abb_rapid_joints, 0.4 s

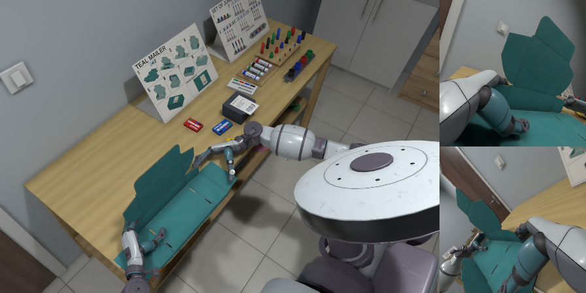R joints 34 48 -21 92 126 -57 -11, 601 -221 813, -34 89 -31, 93 37 2, 119, tips 21 -19 149, 30 136 151, 6 136 152. L joints 22 21 -7 106 85 -37 -9, 644 89 802, 17 -88 -44, -93 1 -37, 70, tips 37 -14 153, 30 -105 154, 6 -105 154. Torso joints 453. Base. Camera 155 358 1920, 36 -50 -79, -80 -61 2
T_ROB_R: MoveAbsJ [33.7,47.8,-21.0,92.0,125.7,-56.7,-10.7], vmax, fine, tool0;
T_ROB_R: g_MoveTo 119.0;
T_ROB_R: Set_thumb [21.1,-19.0,149.1];
T_ROB_R: Set_index [29.6,135.9,150.7];
T_ROB_R: Set_middle [5.7,135.8,151.6];
T_ROB_L: MoveAbsJ [21.9,20.9,-7.3,106.3,84.8,-36.6,-8.7], vmax, fine, tool0;
T_ROB_L: g_MoveTo 70.3;
T_ROB_L: Set_thumb [36.5,-14.5,153.1];
T_ROB_L: Set_index [30.1,-105.2,154.3];
T_ROB_L: Set_middle [5.8,-105.1,154.5];
Set_torso [453.1];
Set_base [0.0,0.0,0.0];

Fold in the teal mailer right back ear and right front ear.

T_ROB_R: MoveAbsJ [26.7,50.4,-19.3,99.5,126.1,-51.7,-11.0], vmax, fine, tool0;
T_ROB_R: Set_thumb [21.1,-19.6,149.4];
T_ROB_R: Set_index [29.5,135.7,150.8];
T_ROB_R: Set_middle [5.7,135.6,151.6];
T_ROB_L: MoveAbsJ [21.8,19.8,-7.3,104.2,87.6,-36.7,-12.7], vmax, fine, tool0;
T_ROB_L: g_MoveTo 75.4;
T_ROB_L: Set_thumb [21.2,-9.2,153.2];
T_ROB_L: Set_index [30.2,-103.5,154.4];
T_ROB_L: Set_middle [5.8,-104.6,154.6];
Set_base [0.0,0.1,0.0];
